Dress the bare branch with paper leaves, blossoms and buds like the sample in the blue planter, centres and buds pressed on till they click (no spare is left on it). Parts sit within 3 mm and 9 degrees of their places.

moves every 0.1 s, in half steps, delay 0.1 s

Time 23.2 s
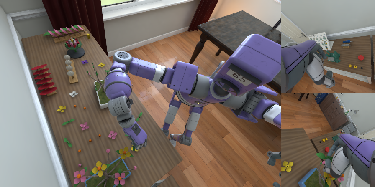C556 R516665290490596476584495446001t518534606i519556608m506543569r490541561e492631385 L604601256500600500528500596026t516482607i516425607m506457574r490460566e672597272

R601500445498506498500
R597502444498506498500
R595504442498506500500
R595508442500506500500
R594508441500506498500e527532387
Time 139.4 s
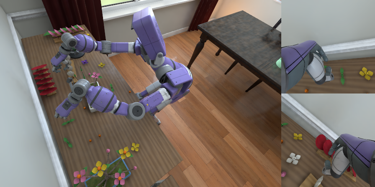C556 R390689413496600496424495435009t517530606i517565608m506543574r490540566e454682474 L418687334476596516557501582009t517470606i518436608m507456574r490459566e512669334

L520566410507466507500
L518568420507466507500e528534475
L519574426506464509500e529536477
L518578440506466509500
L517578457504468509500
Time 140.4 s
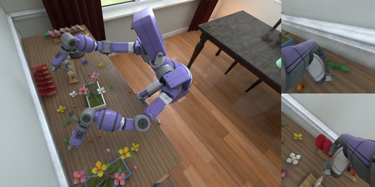C556 R390689413496600496424495435009t517530606i517565608m506543574r490540566e454682474 L424719306456590507509497600009t517470606i518436608m507456574r490459566e523688325

hold
L472514498
L447530497
L455536501
L478534500
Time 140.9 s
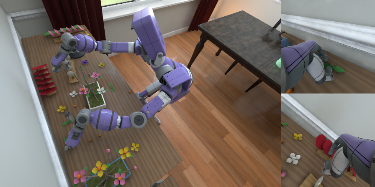C556 R390689413496600496424495435009t517530606i517565608m506543574r490540566e455682474 L418723306457590507509497600009t517470606i518436608m507456574r490459566e518688330

L492528498
L498524500
hold
L500504500
hold
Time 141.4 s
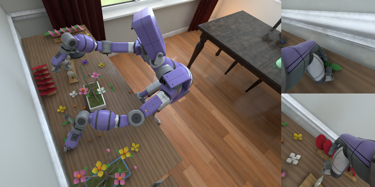C556 R390689413496600496424495435009t517530606i517565608m506543574r490540566e454682474 L416729306456590507509497600009t517470606i518436608m507456574r490459566e515690334

Lt500495500i500505500
hold
Li500505500
Li500505500
Lt500503500i500501500
Lt500502499m500500498r500500498
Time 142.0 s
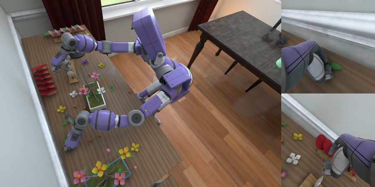C556 R390689413496600496424495435009t517530606i517565608m506543574r490540566e454682474 L416729306456590507509497600003t517466607i518441608m507456574r490459566e515690334

Lt500498498i500502499m500500497r500500497
Lt500498499m500500497r500500497
Lm500500497r500500497
hold
hold
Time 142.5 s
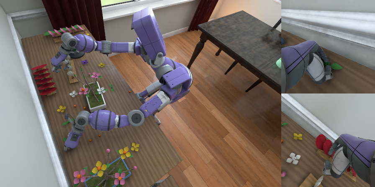C556 R390689413496600496424495435009t517530606i517565608m506543574r490540566e454682474 L416729306456590507509497600003t517466606i518442607m507456570r490459562e515690334

L502474502
L503444505e502472488
L507416514r500500501e504462482
L513404525500502500500m500500501e506462481
L517400536500506498500i500501500
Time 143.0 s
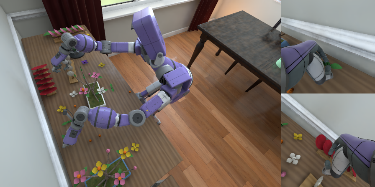C556 R390689413496600496424495435009t517530606i517565608m506543574r490540566e455682474 L417715308456590507509497600003t517466606i518442607m507456569r490459562e515685332

L520400543500508498500
L520406553500512500500
L521408559500514500500
L521412566502514500500r500500501e501462496
L522416572502516498500e496456501
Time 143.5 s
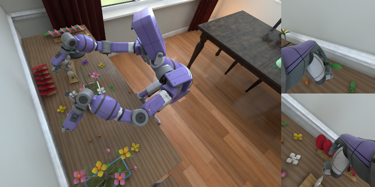C556 R390689413496600496424495435009t517530606i517565608m506543574r490540566e454682474 L423689322457590511519497598002t517466606i518442608m507456570r490459563e517676328

L521420576500518498500
L521424580500518500500
L520428582500520500500
L520434584500520498500
L521438590502522498500m500500501
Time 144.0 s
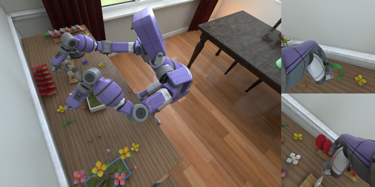C556 R390689413496600496424495435009t517530606i517565608m506543574r490540566e454682474 L429668344460590518535497594002t517466606i518442608m507456570r490459563e515666330

L520444594502522500500e487456522
L520450594500522500500e496440518
L519456598500524500500e503432515
L519470598500524500500e500444520
L518484593500522498500e491472525
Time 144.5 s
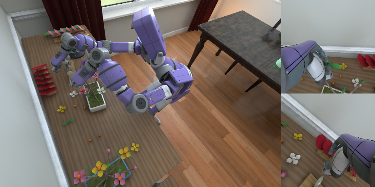C556 R390689413496600496424495435009t517530606i517565608m506543574r490540566e455681474 L434655370464590526554497584002t517466606i518442608m507456571r490459563e513653336

L510502569502518498500e488498518
L507512544502514500500t500500501i500502499
L504512519
L501504504500502500500
Lt500499500
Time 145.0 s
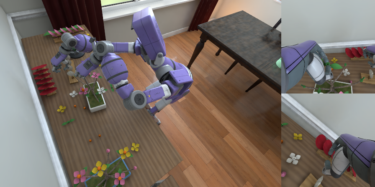C556 R390689413496600496424495435009t517530606i517565608m506543574r490540566e454682474 L437655384468590530564497577003t517467607i518443608m507456571r490459563e511650339

hold
hold
hold
L500506500500508500500
L500510500500514500500
L498514498
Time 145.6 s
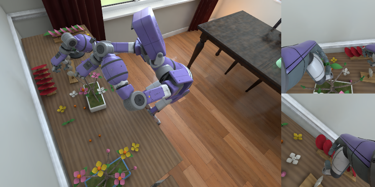C556 R390689413496600496424495435009t517530606i517565608m506543574r490540566e454682474 L437657384469590531567497574003t517467607i518443608m507456571r490459563e511651339

L500514500500504500500t500498499
L500510502
Li500501500
L500500500
hold
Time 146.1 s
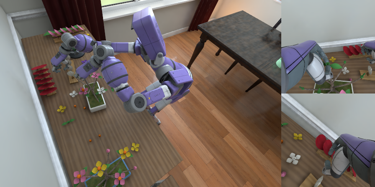C556 R390689413496600496424495435009t517530606i517565608m506543574r490540566e454682474 L437659384470590532569497572002t517466606i518442608m507456571r490459563e511653337

Li500502499
L500502498500504500500m500500499r500500499
L500506498500508500500
L500512500
L500516500500502500500r500500499
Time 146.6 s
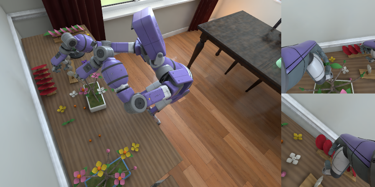C556 R390689413496600496424495435009t517530606i517565608m506543574r490540566e454682474 L437660383471590533571497570002t517466606i518443608m507456570r490459563e512654336

L500518500t500498499m499500499
L500520500
L500518500
L500514500
L500508500
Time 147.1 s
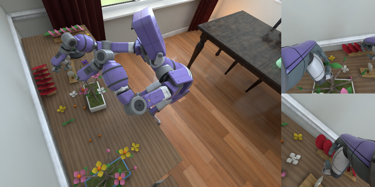C556 R390689413496600496424495435009t517530606i517565608m506543574r490540566e454682474 L437664384472590533572497570001t517466606i518443608m506456569r490459562e512657335

hold
hold
hold
Lt500499500i500501500
Lt500501500i500499500
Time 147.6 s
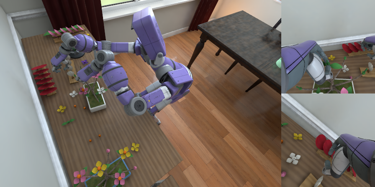C556 R390689413496600496424495435009t517530606i517565608m506543574r490540566e454682474 L437665384472590533572497570002t517466606i518443608m506456569r490459562e512658335

hold
Lt500502500i500498499
Lt500503500i500497500
Lt500504500i499496500
Lt500502500i499496500m500500502r500500501
